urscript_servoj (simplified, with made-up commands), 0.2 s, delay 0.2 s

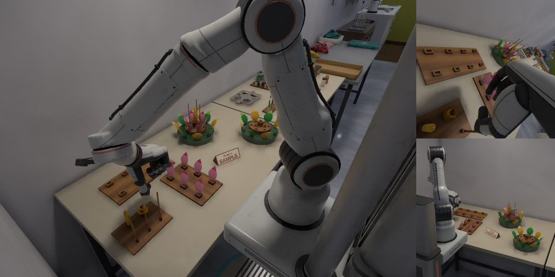R joints -43 18 115 -61 78 95, 465 209 127, -13 -9 -99, 59 -81 -1, 18, tips 24 39 155, 24 95 156, 9 62 106, -15 57 94, -31 56 84. Torso joints 551. Base. Camera -41 508 698, 53 -62 -57, -76 -65 -1
servoj([-0.7589, 0.3220, 2.0100, -1.0642, 1.3701, 1.6510])
rq_move(220)
set_thumb([0.024, 0.039, 0.155])
set_index([0.024, 0.095, 0.156])
set_middle([0.009, 0.062, 0.106])
set_ring([-0.015, 0.057, 0.094])
set_little([-0.031, 0.056, 0.084])
set_torso([0.551])
set_base([0.000, 0.000, 0.0000])

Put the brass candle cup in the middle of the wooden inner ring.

servoj([-0.8357, 0.3938, 1.9841, -1.0953, 1.2670, 1.6948])
rq_move(221)
set_thumb([0.024, 0.038, 0.154])
set_little([-0.030, 0.056, 0.084])
set_base([0.000, 0.000, 0.0001])
